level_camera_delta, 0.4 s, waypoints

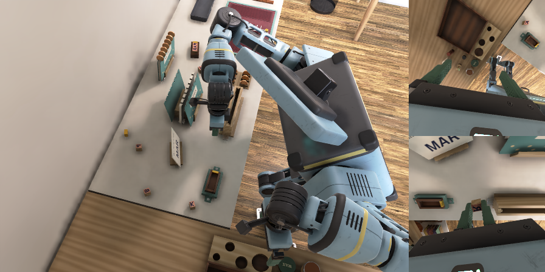R 92 1124 784, 1 100 0, 3 0 100, 21. L 200 902 306, 0 100 0, -5 0 100, 110. Base. Camera 1238, 4 83 56, 100 -5 0

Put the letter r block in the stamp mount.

R495514405499422501480 L500500500500500500500 B500500500
